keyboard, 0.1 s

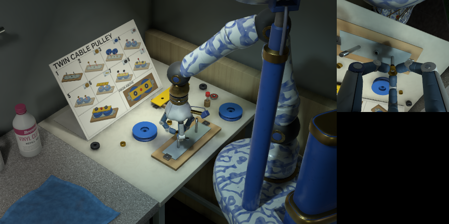R 33 1054 1182, 0 100 0, -77 0 -64, 15, tips 0 -16 131, 13 8 130, -13 8 130. Base. Camera 1130, 0 63 78, 100 0 0

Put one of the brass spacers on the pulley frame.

> f3 x15
